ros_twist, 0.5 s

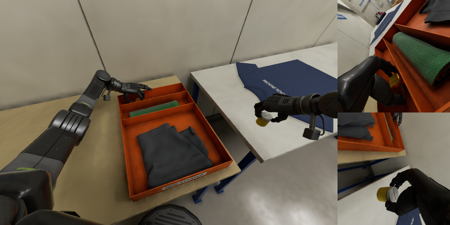R 522 -291 167, 33 -18 -93, 47 88 0, 37, tips 15 21 124, 24 72 125, 7 73 125, -10 43 56, -22 42 51. L 630 327 42, 21 -12 -97, -36 91 -20, 60, tips 18 0 124, 25 -75 129, 3 -75 128, -17 -145 97, -39 -124 85. Base. Head 12 46. Camera 87 17 594, 65 15 -74, 21 -98 -1

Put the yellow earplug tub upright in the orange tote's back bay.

right_twist: {linear: {x: 0.000, y: 0.000, z: 0.000}, angular: {x: 0.00, y: 0.00, z: 0.00}}
right_gripper: {position: 0.022}
right_thumb: {thumb_x: 0.000, thumb_y: 0.000, thumb_z: 0.000}
right_index: {index_x: 0.000, index_y: 0.000, index_z: 0.000}
right_middle: {middle_x: 0.000, middle_y: 0.000, middle_z: 0.000}
right_ring: {ring_x: 0.000, ring_y: 0.000, ring_z: 0.000}
right_little: {little_x: 0.000, little_y: 0.000, little_z: 0.000}
left_twist: {linear: {x: 0.000, y: -0.001, z: -0.021}, angular: {x: 0.00, y: 0.00, z: 0.00}}
left_gripper: {position: 0.045}
left_thumb: {thumb_x: 0.000, thumb_y: 0.000, thumb_z: 0.000}
left_index: {index_x: 0.000, index_y: 0.000, index_z: 0.000}
left_middle: {middle_x: 0.000, middle_y: 0.000, middle_z: 0.000}
left_ring: {ring_x: 0.000, ring_y: 0.000, ring_z: 0.000}
left_little: {little_x: 0.000, little_y: 0.000, little_z: 0.000}
cmd_vel: {linear: {x: 0.000, y: 0.000}, angular: {z: 0.000}}
head: {pan: 0.00, tilt: 0.00}
